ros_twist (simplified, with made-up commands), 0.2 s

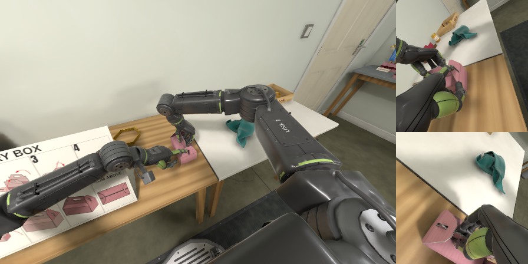R 539 -146 71, -2 29 -96, 5 -96 -29, 0, tips 16 38 124, 22 52 125, 4 53 125, -13 52 122, -27 50 108. L 412 -41 73, 1 -8 -100, -44 90 -8, 0, tips 31 -79 95, 28 -143 97, 5 -40 64, -10 -38 59, -22 -38 55. Base. Head -24 43. Camera 97 -33 545, 67 -30 -68, -41 -91 0

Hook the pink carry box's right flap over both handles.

right_twist: {linear: {x: 0.000, y: 0.002, z: 0.000}, angular: {x: 0.00, y: 0.00, z: 0.00}}
right_gripper: {position: 0.000}
right_thumb: {thumb_x: 0.000, thumb_y: 0.000, thumb_z: 0.000}
right_index: {index_x: 0.000, index_y: 0.000, index_z: 0.000}
right_middle: {middle_x: 0.000, middle_y: 0.000, middle_z: 0.000}
right_ring: {ring_x: 0.000, ring_y: 0.000, ring_z: 0.000}
right_little: {little_x: 0.000, little_y: 0.000, little_z: 0.000}
left_twist: {linear: {x: 0.083, y: 0.002, z: -0.008}, angular: {x: -0.16, y: -0.10, z: -0.17}}
left_gripper: {position: 0.000}
left_thumb: {thumb_x: 0.000, thumb_y: 0.000, thumb_z: 0.000}
left_index: {index_x: -0.014, index_y: 0.008, index_z: 0.011}
left_middle: {middle_x: 0.000, middle_y: 0.000, middle_z: 0.000}
left_ring: {ring_x: 0.000, ring_y: 0.000, ring_z: 0.000}
left_little: {little_x: 0.000, little_y: 0.000, little_z: 0.000}
cmd_vel: {linear: {x: 0.000, y: 0.000}, angular: {z: 0.00}}
head: {pan: 0.00, tilt: 0.00}
